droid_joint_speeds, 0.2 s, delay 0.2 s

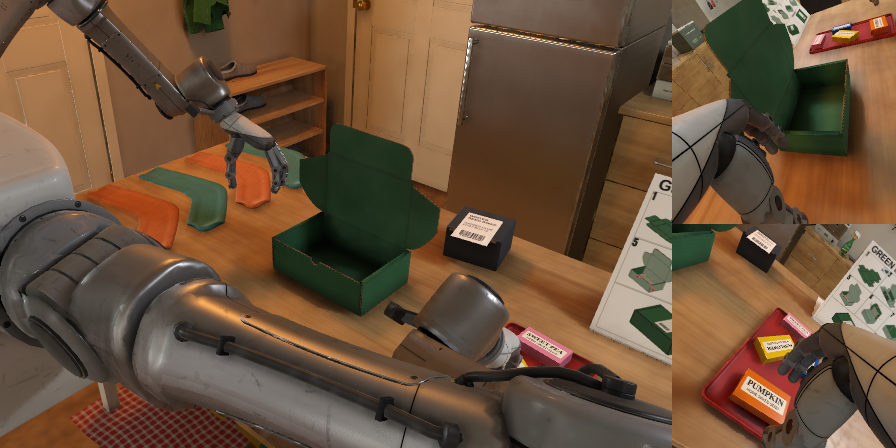R joints 14 101 -48 139 27 -43 80, 468 -409 102, 0 0 -100, 100 1 0, 59, tips 12 13 134, 25 89 135, 7 89 135, -11 89 132. L joints 109 60 -145 98 18 24 89, 639 207 145, -14 -10 -98, -58 82 0, 75, tips 11 -5 134, 25 -96 136, 6 -97 135, -12 -98 132. Torso joints 738. Base. Camera -106 -634 700, 67 55 -50, 65 -76 3

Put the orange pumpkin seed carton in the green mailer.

[-0.06, -0.35, -0.06, -0.28, -0.20, -0.01, -0.08, 0.43, 0.000, 0.000, 0.000, 0.000, 0.000, 0.000, 0.000, 0.000, 0.000, 0.000, 0.000, 0.000, 0.01, 0.02, 0.00, 0.03, -0.01, -0.02, 0.00, 0.27, 0.000, 0.000, 0.000, 0.000, 0.000, 0.000, 0.000, 0.000, 0.000, 0.000, 0.000, 0.000, 0.001, 0.000, 0.000, 0.00]
